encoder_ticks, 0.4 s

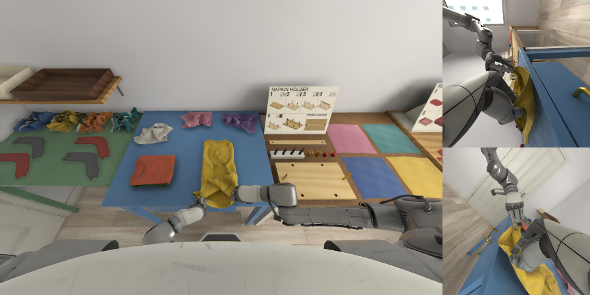R joints 22 56 -85 121 -1 -8 17, 334 -63 835, 20 36 -91, 1 93 37, 0, tips 17 43 133, 18 59 134, 7 48 67, -11 47 60. L joints -30 29 -45 120 -11 -8 -50, 333 97 834, 84 -6 -54, -4 98 -18, 0, tips 17 -41 134, 18 -57 135, 7 -49 67, -11 -46 61. Torso joints 839. Base. Head 0 54. Camera 125 -1 1529, 59 0 -81, 0 -100 0
2293,2684,1076,3424,2042,1953,2237,0,17,43,133,18,59,134,7,48,67,-11,47,60,1709,2382,1530,3417,1928,1962,1478,0,17,-41,134,18,-57,135,7,-49,67,-11,-46,61,839,0,0,2048,2049,2663

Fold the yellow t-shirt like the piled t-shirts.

2298,2681,1064,3408,2043,1971,2229,0,18,55,129,20,46,129,7,48,68,-11,46,61,1703,2375,1534,3396,1927,1989,1471,0,19,-57,128,21,-43,129,7,-49,67,-11,-45,61,840,0,0,2048,2048,2663
